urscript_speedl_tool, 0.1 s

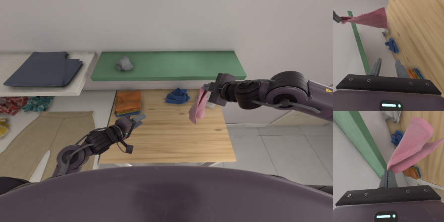R 176 403 376, -30 62 73, -28 67 -69, 2. L -120 516 271, 55 49 68, -45 86 -25, 40. Base. Head 0 58. Camera 801, 0 85 53, 100 0 0

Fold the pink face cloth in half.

speedl(in_tool([-0.037, -0.002, 0.018, 0.06, 0.07, 0.15]), a=5) # right
rq_move(253) # right
speedl(in_tool([0.016, 0.033, 0.016, 0.06, -0.08, 0.43]), a=5) # left
rq_move(162) # left
set_base([0.000, 0.000, 0.00])
set_head([0.00, 0.00])
